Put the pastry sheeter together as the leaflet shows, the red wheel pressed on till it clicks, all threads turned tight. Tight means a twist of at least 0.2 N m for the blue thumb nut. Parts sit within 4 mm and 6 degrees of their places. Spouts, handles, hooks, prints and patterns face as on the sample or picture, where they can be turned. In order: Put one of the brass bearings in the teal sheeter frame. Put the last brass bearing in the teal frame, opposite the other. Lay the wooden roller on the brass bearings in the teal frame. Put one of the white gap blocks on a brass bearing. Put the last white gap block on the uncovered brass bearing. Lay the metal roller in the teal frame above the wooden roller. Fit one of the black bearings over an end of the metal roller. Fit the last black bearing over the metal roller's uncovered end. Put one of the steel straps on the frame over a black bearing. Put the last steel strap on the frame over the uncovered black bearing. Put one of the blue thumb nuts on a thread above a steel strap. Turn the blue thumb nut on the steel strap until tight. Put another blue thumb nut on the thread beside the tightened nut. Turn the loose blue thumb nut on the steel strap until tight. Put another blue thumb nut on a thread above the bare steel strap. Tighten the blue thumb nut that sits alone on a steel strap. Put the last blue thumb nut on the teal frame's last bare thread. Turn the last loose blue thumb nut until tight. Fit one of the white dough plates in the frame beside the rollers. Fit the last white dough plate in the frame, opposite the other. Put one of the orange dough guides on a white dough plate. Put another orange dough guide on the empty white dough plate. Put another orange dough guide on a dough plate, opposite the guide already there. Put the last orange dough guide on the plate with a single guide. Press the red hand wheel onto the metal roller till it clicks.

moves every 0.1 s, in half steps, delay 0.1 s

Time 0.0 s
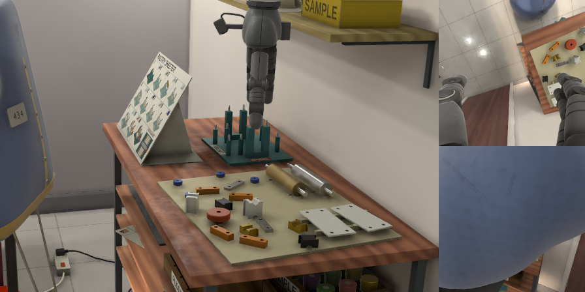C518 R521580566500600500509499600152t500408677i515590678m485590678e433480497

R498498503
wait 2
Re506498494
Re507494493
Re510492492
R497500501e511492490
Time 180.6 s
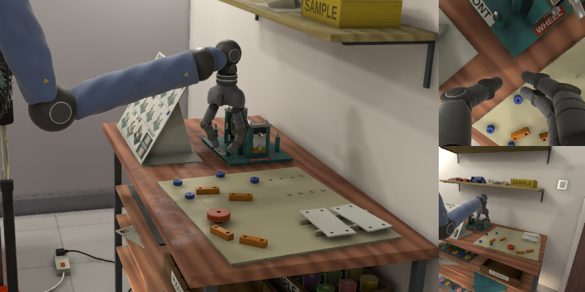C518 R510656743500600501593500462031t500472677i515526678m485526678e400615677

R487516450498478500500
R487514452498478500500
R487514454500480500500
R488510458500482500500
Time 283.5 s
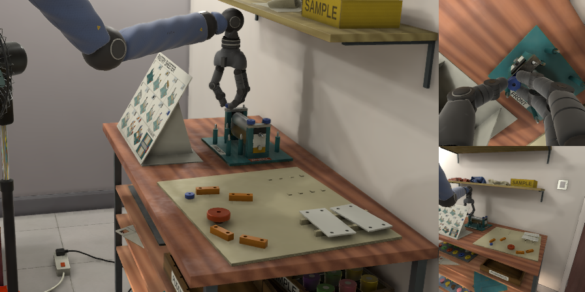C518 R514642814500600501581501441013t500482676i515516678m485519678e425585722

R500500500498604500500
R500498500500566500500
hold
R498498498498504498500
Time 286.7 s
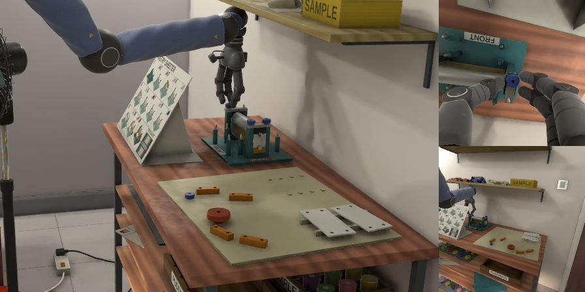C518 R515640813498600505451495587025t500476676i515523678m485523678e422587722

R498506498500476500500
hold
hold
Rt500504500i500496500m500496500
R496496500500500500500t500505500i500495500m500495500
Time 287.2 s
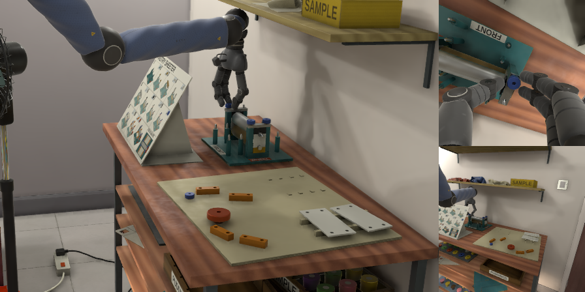C518 R515641812497600504438495578025t500476676i515523678m485523678e424585723

Ri500495500m500495500
Rt500502499i500498499m500497499
Rt500507497i500494498m500494498
Rt500509496i500493497m500493497
Rt500509497
Rt500509497i500493498m500493498
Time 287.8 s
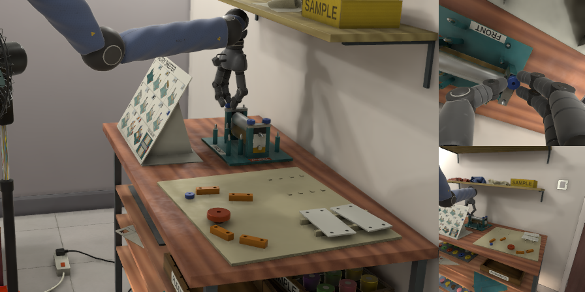C518 R515642813496600504438495578014t500481675i515517677m485518678e424585723

R498494500500508500500m500492498
R496494500500542500500t500509497
R494494499500580500500
R494494499500600498500
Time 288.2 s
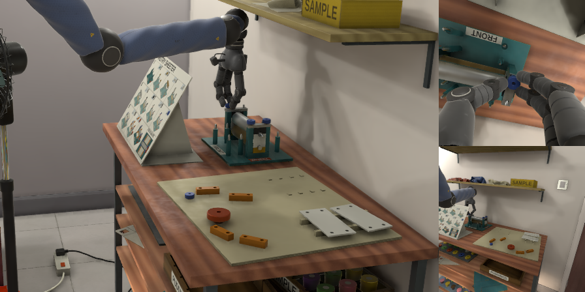C518 R515641812497600505455494589013t500482676i515517678m485517678e423586722

R494496499500604498500
R494496499500604498500t500510496i500492497
R494496501500604498500
R494496501500604500500t500509497i500494498
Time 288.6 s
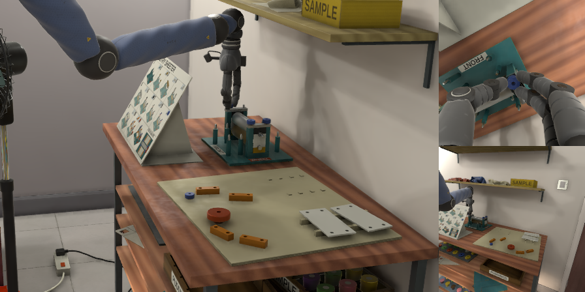C518 R514641812501600505530495595013t500482676i515516678m485517678e420590718

R494496501500604500500
R496496504500604498500t500508497m500494498
R496496504500604498500i500495498m500495498
R496496504500604498500t500507497
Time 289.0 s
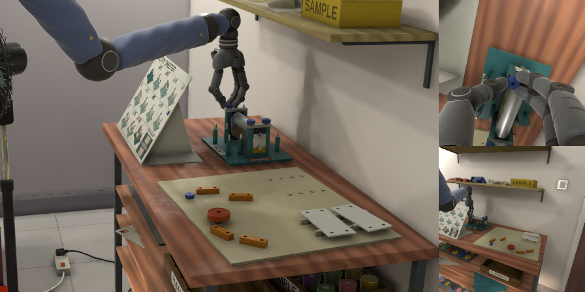C518 R514642813504600503588495546013t500481676i515516678m485517678e421591716

R498496504500602500500t500507498
R498496502500602500500
R498496502500604500500
R500496502498604500500
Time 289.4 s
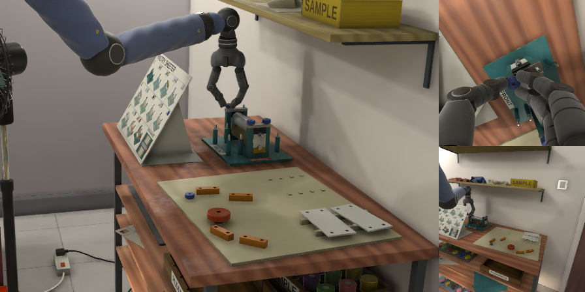C518 R514642813505600499596495472013t500481676i515517678m485517678e425588718

R500496502498602500500
R500496502500604500500t500506498i500496499m500495499
R500496500500596498500
R498496500498560500500m500496499
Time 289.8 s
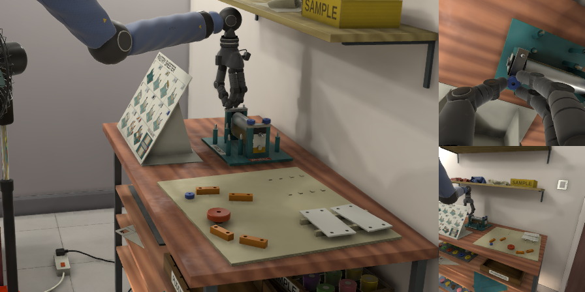C518 R514641814502600497549496413013t500481676i515517678m485517678e429581724

R498496500498522500500t500505498i500496499
hold
Rt500504499i500497499
Rt500503499m500497499
R498494498t500501500i500499500m500499500
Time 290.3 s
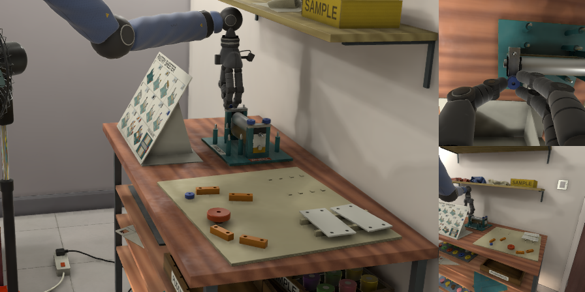C518 R514641814502600495532495406014t500481676i515517678m485518678e430578727

R498492498500496500500t500499500i500501500m500501500
R496488498500484500500t500498500i500502500m500502500
R496484498500466500500t500497500i500504500m500504500
R496486498500434500500t500496500i500504500m500504500
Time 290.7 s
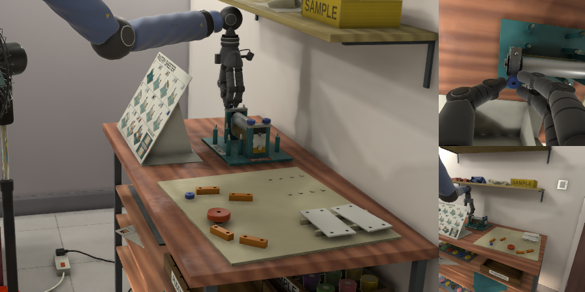C518 R514641814502600495540495409017t500480677i515519678m485519678e430578726

R494490497500408500500t500497500
R494494495500396500500
R496496496502394500500t500499500
R496496496502392500500
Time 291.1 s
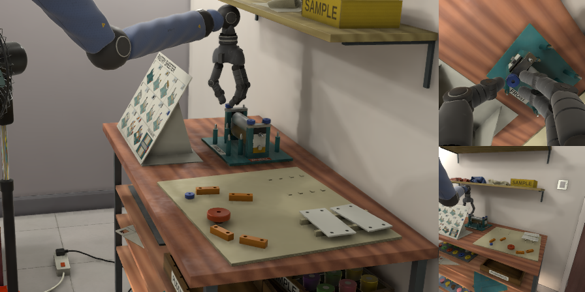C518 R514639814505600497588494454024t500476677i515522678m485523679e428584720

R496496496502392500500
R496496496500394500500
R498496498500394500500
R498498496500394500500
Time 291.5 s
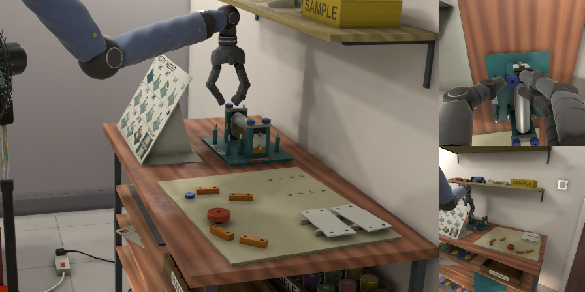C518 R514639813505600501595495531025t500476677i515522678m485523679e423590717

R498496496502394500500
R500496496502394500500
R500496498500392500500
R500496498500394500500
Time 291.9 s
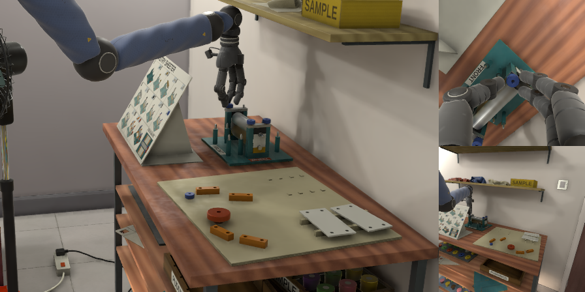C518 R514639812502600505544494590025t500476677i515522678m485523679e420591717

R502496498500394502500
R502496498500394502500
R502496500500398500500
R500502498500422500500
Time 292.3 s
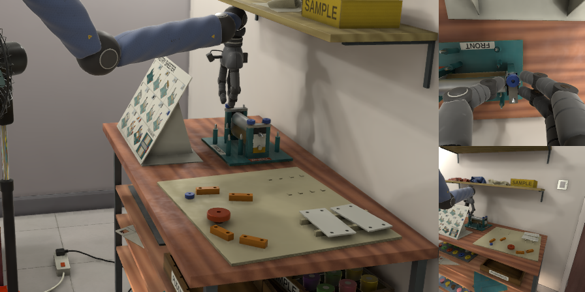C518 R515639813498600505467494594025t500476677i515522678m485523679e421588721

R498510498500450500500
R498506500500476500500
hold
hold
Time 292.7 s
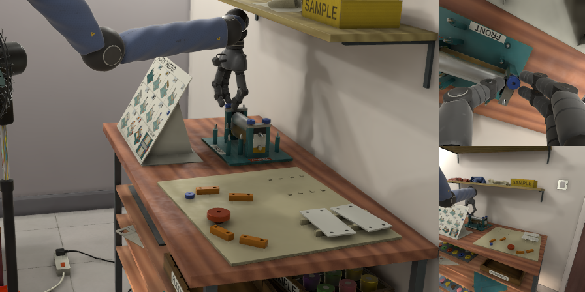C518 R515642813496600504438495578025t500476677i515522678m485523679e424585723

Rt500504500i500495500m500495500
Rt500505500m500494500
Rt500505500i500495500
Rt500505498i500496498m500495498
Rt500509496i500492497m500493497
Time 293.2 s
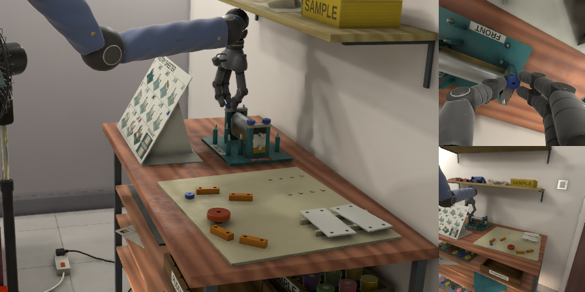C518 R515641813496600504439494579017t500480677i515519678m485519679e424585723

Ri500493497
R496494498500508500500
R496494498500542500500t500509496i500492497m500492497
R494494497500580498500t500510496i500491497m500491497
R492494499500600498500t500512495i500490496m500490496
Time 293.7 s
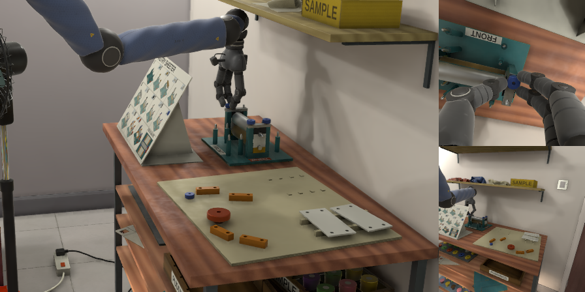C518 R515642812497600505457494590015t500481676i515518678m485518678e423586722

R492494499500604498500i500489496m500490496
R494494501500604500500
R494496501500604500500i500490497
R494496501500602498500
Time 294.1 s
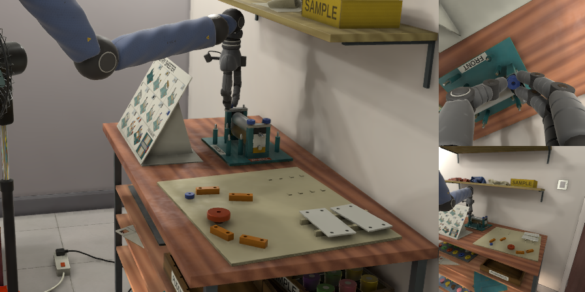C518 R514642812501600505532495595014t500481676i515517677m485517677e420590718

R494494501500602498500
R496496504500604498500
R496496504500602500500
R496494504500602500500
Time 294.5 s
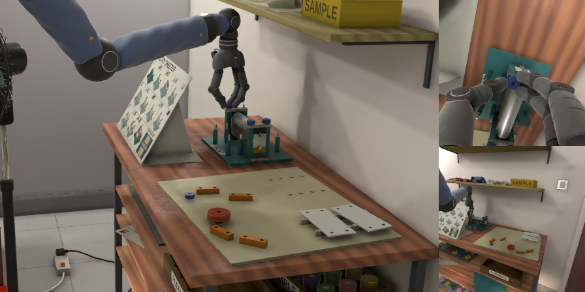C518 R514642813504600503589495546013t500481676i515517678m485517677e421591716

R498496504500602500500
R498496504498602500500t500511496i500492497m500492498
R498496504498602498500
R500496502500604498500
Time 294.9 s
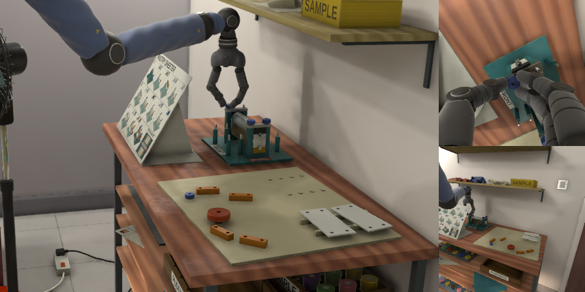C518 R514642813505600499596495472013t500481676i515517678m485517678e425588719

R500496502500604500500
R500496502500602500500
R500496500498596500500t500509496i500493497m500493497
R500496500498560500500t500509497
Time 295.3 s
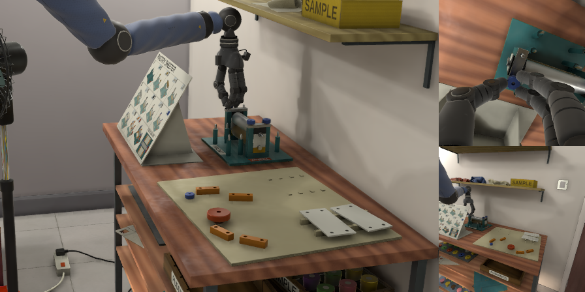C518 R514642814503600496549495413013t500481676i515517678m485517678e428581724

Rt500508497i500494498m500494498
R496496498500502500500t500509497m500493498
Ri500493497
Rt500507497i500494498m500494498
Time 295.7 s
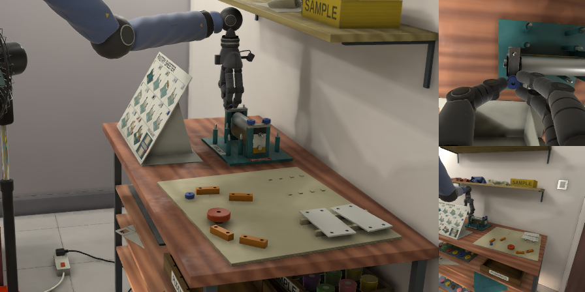C518 R514642814502600495532495406013t500481676i515517678m485517678e430578727

R498494500t500502499i500498499m500498499
R498492500500496500500t500499500i500501500m500501500
R496486498500484500500t500498500i500502500m500502500
R496482498500466500500t500497500i500503500m500503500
R496486498500434500500t500497500
